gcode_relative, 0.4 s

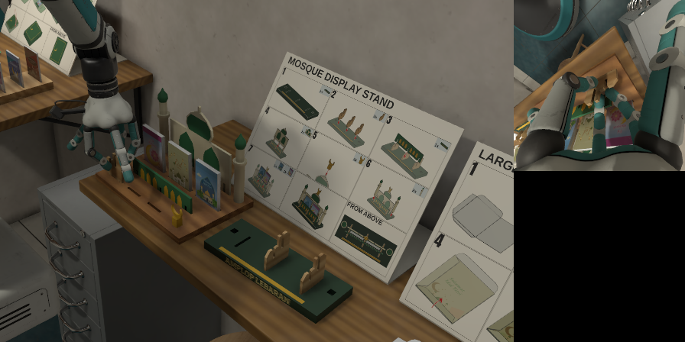R 514 317 57, -1 -14 -99, 100 -1 -1, 19, tips 0 -17 146, 112 -36 130, 11 14 147, -10 14 147, -111 -36 131. Base. Camera -108 -725 811, 59 59 -54, 73 -69 4

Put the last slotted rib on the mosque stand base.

G91 G1 X0.2 Y0.0 Z-10.6 A0.4 B-0.3 C0.5 S18.1
M100 (middle) -1.0 -1.1 -0.5
M100 (ring) 1.0 -1.1 -0.5
M100 (little) 1.0 -0.3 0.6
